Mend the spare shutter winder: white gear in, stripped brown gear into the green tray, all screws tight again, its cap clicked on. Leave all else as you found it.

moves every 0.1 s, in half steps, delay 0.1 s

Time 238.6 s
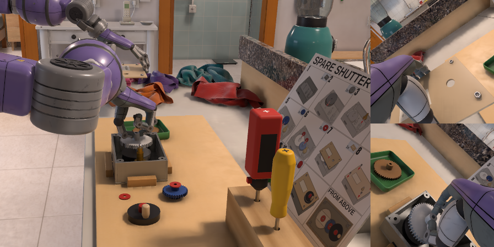C519 R476595489504600501585496552004t518533606i518559608m507544563r490542556e460545399 L456579581511599498403511480096t515516620i521388620m505387621r488388619e352528580

R500530500
R500524500
R500512500
hold
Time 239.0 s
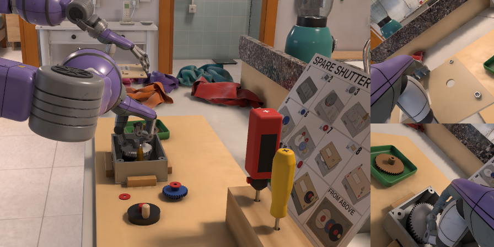C519 R476601489504600501585496552003t518533606i518559608m507544563r490542556e460548400 L456579581511599498403511480096t515516620i521388620m505387621r488388619e352528580

hold
Rt501502499i501496498
Rt501500500i500499500
Rt500499500i500501500
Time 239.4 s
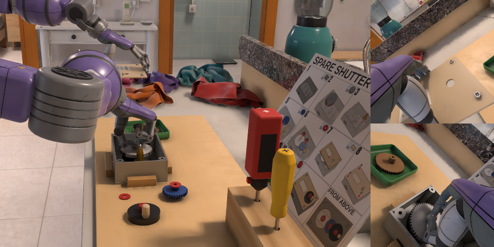C519 R476601489504600501585496552004t518533606i518559608m507544563r490542556e460548400 L456579581511599498403511480096t515516620i521388620m505387621r488388619e352528580

Rt500498500i500502500
Rt500497501i500502500
Rt500496501i500503500
Rt499493501i499507499m500499504r500499504
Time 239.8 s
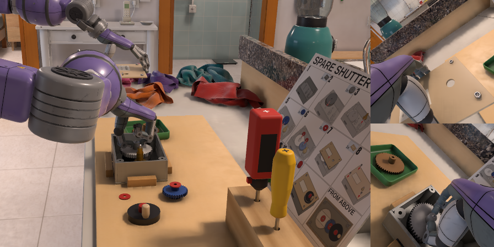C519 R476601489504600501585496552007t518531607i518562608m507544563r490542556e460548400 L456579581511599498403511480096t515516620i521388620m505387621r488388619e352528580

Rt499496499i499506499m500500506r500498506
Rm500500506r500498507
Ri500501500m500500506r500499505
Rm499500505r500500504
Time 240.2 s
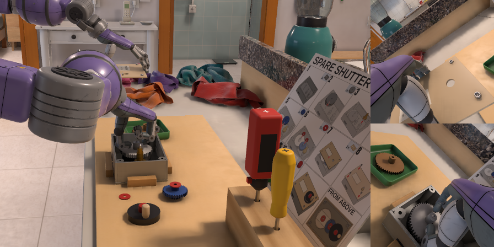C519 R476601489504600501585496552015t517526606i517568607m507544568r490541562e460548400 L456579581511599498403511480096t515516620i521388620m505387621r488388619e352528580

hold
Rm500500502
Rr500500501
Rm500500501
R500492500t500498500i500502500
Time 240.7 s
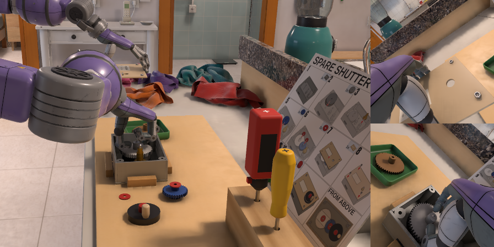C519 R476601489504600501585496552015t517526606i517568607m506543574r490540566e460548400 L456579581511599498403511480096t515516620i521388620m505387621r488388619e352528580

R500478500
R500458497
R501438489
R499442466
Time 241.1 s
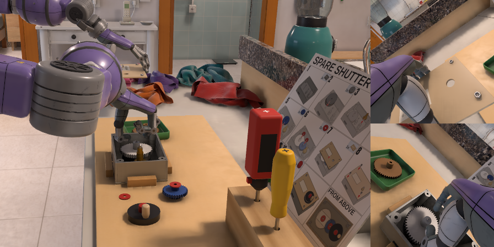C519 R476595488504600501585496552018t517524606i517570608m506543574r490540566e460546399 L456579581511599498403511480096t515516620i521388620m505387621r488388619e352528580

R498466432500500503500
R495488408
R494496398500500503500
R495500399498500504500
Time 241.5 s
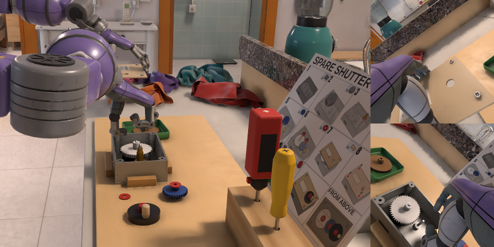C519 R475588473503600502585497552018t517524606i517570608m506543574r490540566e458541386 L456579581511599498403511480096t515516620i521388620m505387621r488388619e352528580

R495502396
R495504399497500503500
R495508405
R496522428500500503500
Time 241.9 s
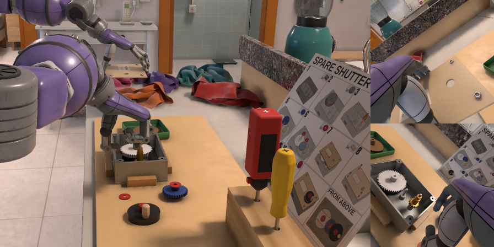C519 R474589452501600500585499552018t517524606i517570608m506543574r490540566e449540365 L456579581512599498403511480096t515516620i521388620m505387621r488388619e352528580

R498538464500500503500
R501538489
R501520499
hold
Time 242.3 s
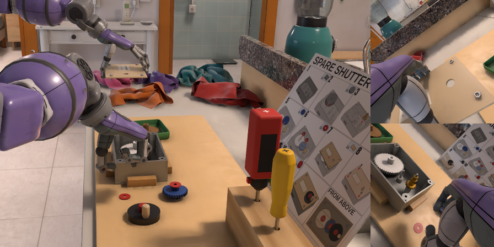C519 R474595445500600500585500552018t517524606i517570608m506543574r490540566e442542356 L456579581511599498403511480096t515516620i521388620m505387621r488388619e352528580

hold
hold
R501528501
R501556501e501522507
R501564501e501524507
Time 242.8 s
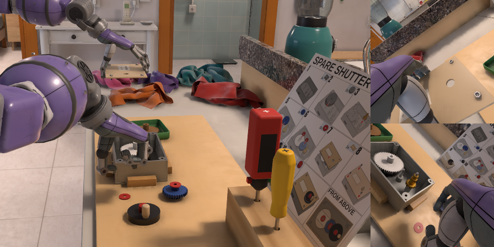C519 R474597445500600500585500552018t517524606i517570608m506543574r490540566e442543356 L456579581511599498403511480096t515516620i521388620m505387621r488388619e352528580

R500556500e500522506
R500542500
R500528500
R500514500
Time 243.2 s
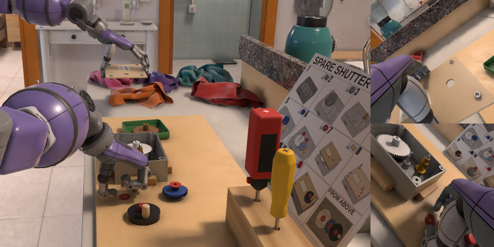C519 R474609445500600500585500552018t517524606i517570608m506543574r490540566e442548358 L456579581511599498403511480096t515516620i521388620m505387621r488388619e352528580

hold
Ri499501501
Rt500500501 Lt497492502r501507502
Rt500502501i500498501
Rt500505501i500496501
hold
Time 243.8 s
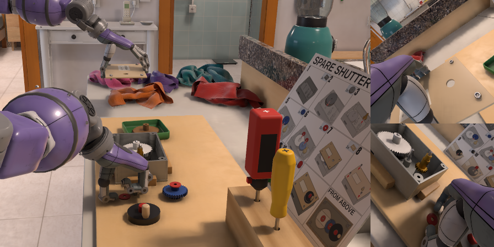C519 R474611445500600501585500552017t517524606i517569607m506543574r490540566e442548358 L456579581511599498403511480096t515516620i521388620m505387621r488388619e352528580

Ri501495501
Ri501495500
Ri501495500
Rt500502500i500495500
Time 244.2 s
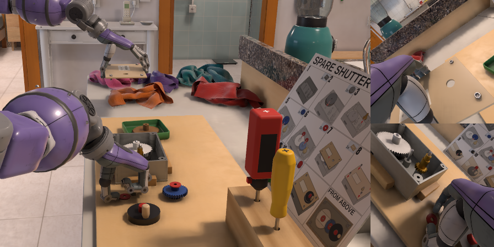C519 R474610445500600501585500552012t517528607i518565608m506543574r490540566e442548358 L456579581511599498403511480096t514516620i522388620m505387621r488388619e352528580

Rt501503500i500495501
Rt501503500
Rt501504500i501495500 Lt499491502
Rt500501499i500499499
Rt501503498i501497498m500500498r500500498
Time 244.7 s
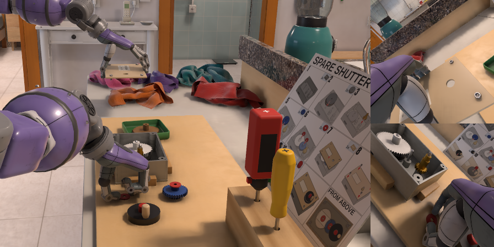C519 R474610445500600501585499552008t517529607i518561608m506543574r490540566e442548358 L456579581511599498403511480096t515516620i522388620m505387621r488388619e352528580

Ri500496498m500500497r500500497
Rt501504498m500500497
Rm500500497r500500497
Rt500503498m500500497r500500497
hold
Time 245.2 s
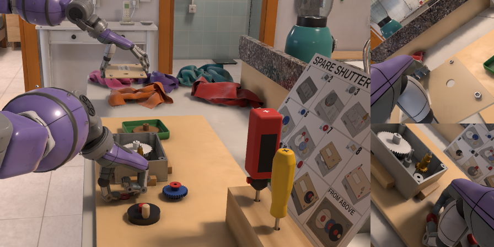C519 R474610445500600501585500552008t518530607i518562608m506543571r490540563e442548358 L456579581511599498403511480096t515516620i522388620m505387621r488388619e352528580

R499502499m500500497r500500497
R499492499
R499478499i501495498m500500497r500501498
R500450500
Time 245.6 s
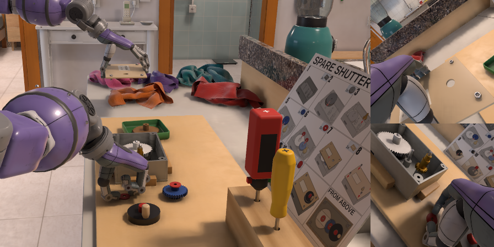C519 R474610445500600500585500552008t518530606i518562608m506544567r490541559e442548358 L456579581511599498403511480096t515516620i522388620m505387621r488388619e352528580

R500430500
R501418504m500501499r500501499
R502424514
R502442547
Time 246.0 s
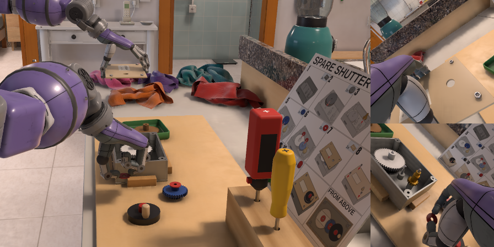C519 R474597445500600501585500552008t518530606i518562608m506544565r490542558e442542357 L456579581511599498403511480096t515516620i522388620m505387621r488388619e352528580

R503468581e557486578
R503488602
R505496606
R503500608
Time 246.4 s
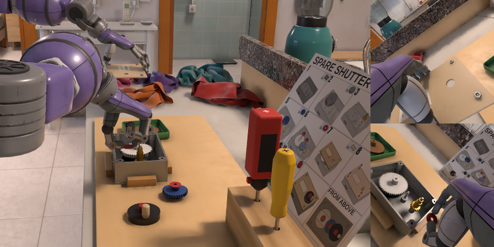C519 R475589460500600500585500552008t518530606i518562608m506544565r490542558e452539370 L456579581511599498403511480096t515516620i522388620m505387621r488388619e352528580

R505502606
R503508602
R504516588
R502532555
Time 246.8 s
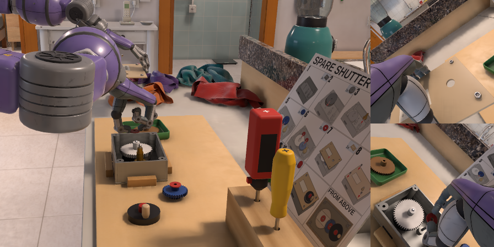C519 R475589482499600500585501552008t518530606i518562608m506544565r490542558e460541393 L456579581511599498403511480096t515516620i522388620m505387621r488388619e352528580

R499542520
R500532500
R500514497
hold
